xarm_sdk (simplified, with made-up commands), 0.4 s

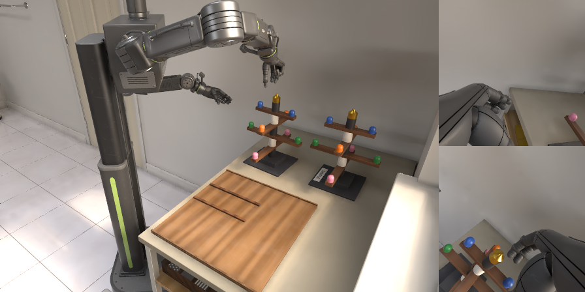R 515 -47 389, 1 0 -100, 63 78 0, 50, tips 12 8 104, 20 71 105, 5 71 105, -9 34 55, -18 33 50. L 370 259 200, 61 -61 -51, -64 -76 15, 81, tips 13 10 103, 18 -89 104, 3 -90 105, -11 -90 102, -24 -88 86. Base. Camera 257 -1151 742, 5 87 -49, 100 -6 -1
right.set_servo_cartesian([515.3, -46.9, 389.1, 179.8, 0.3, 141.1])
right.set_gripper_position(530)
right.move_thumb(12.2, 7.9, 104.2)
right.move_index(19.7, 70.8, 104.9)
right.move_middle(5.4, 70.8, 105.2)
right.move_ring(-8.8, 33.6, 55.2)
right.move_little(-17.8, 32.9, 49.8)
left.set_servo_cartesian([369.6, 258.9, 200.4, 163.0, -58.0, -25.4])
left.set_gripper_position(850)
left.move_thumb(12.7, 10.3, 103.3)
left.move_index(17.7, -89.1, 104.2)
left.move_middle(3.3, -89.5, 105.2)
left.move_ring(-10.5, -90.1, 102.1)
left.move_little(-23.6, -87.9, 85.7)
base.move(0.0, 0.0, 0.0)

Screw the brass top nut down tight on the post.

right.set_servo_cartesian([513.0, -50.1, 390.4, 180.3, 0.2, 140.1])
right.set_gripper_position(532)
right.move_thumb(12.1, 8.2, 104.1)
right.move_index(19.6, 70.6, 104.9)
right.move_middle(5.8, 70.7, 105.4)
right.move_little(-17.6, 32.8, 49.2)
left.set_servo_cartesian([370.5, 259.4, 199.9, 162.8, -58.0, -25.3])
